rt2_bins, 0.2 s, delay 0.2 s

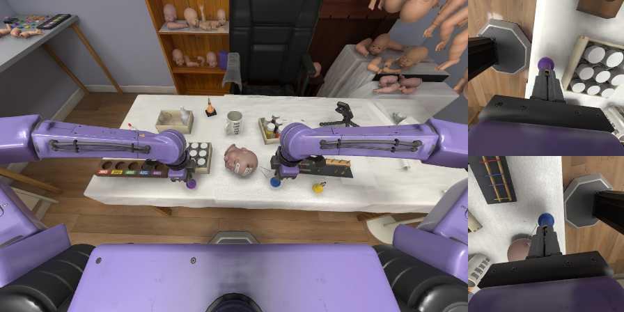R 360 -165 130, 0 -1 -100, -100 1 0, 7. L 362 176 103, 0 1 -100, 100 0 0, 7. Base. Head 0 58. Camera 118 0 651, 53 0 -85, 0 -100 0

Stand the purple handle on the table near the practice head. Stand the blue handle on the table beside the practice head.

0 127 141 110 128 128 128 254 127 123 128 128 128 128 254 128 128 128 128 128
